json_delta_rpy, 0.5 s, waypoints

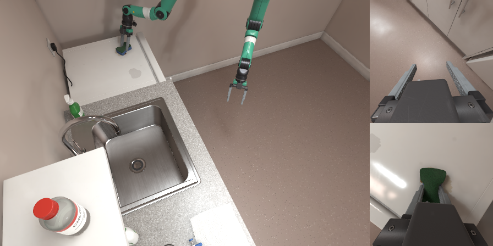R 76 -613 871, 41 -16 -90, -35 -94 1, 37. L 237 199 750, 48 0 -88, 0 -100 0, 80. Base. Camera 1187 116 1909, -51 -14 -85, -26 97 0

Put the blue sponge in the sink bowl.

{"right": {"position": {"x": 91.2, "y": 13.2, "z": 26.3}, "rotation": {"roll": 0.4, "pitch": -0.3, "yaw": 0.4}, "grip": 0.42}, "left": {"position": {"x": 0.8, "y": 0.6, "z": 0.2}}}
